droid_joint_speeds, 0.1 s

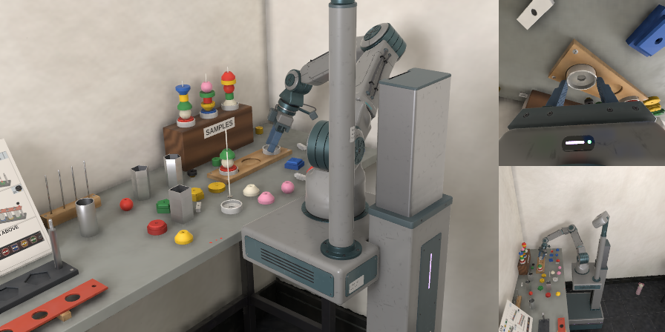R joints -102 -61 -119 98 -36 45 121, 539 -269 38, 28 32 -91, -74 67 1, 57. Torso joints 498. Base. Camera -842 1127 789, 67 -63 -39, -70 -71 -5

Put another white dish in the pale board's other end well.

[0.00, -0.01, -0.01, 0.01, -0.01, -0.02, 0.00, 0.57, 0.000, 0.000, 0.000, 0.00]
